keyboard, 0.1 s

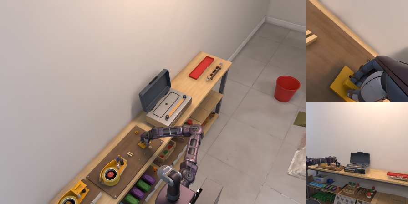R -108 1581 1135, 0 100 0, -75 0 66, 7, tips 13 29 105, 20 49 106, 5 49 105, -8 33 55, -18 33 49. Base. Camera 2390, -2 72 70, 100 3 0

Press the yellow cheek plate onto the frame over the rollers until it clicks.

> r1 x7 thumb 2 5 -6 index 0 -3 -3 middle 0 -3 -2 little 1 0 -1
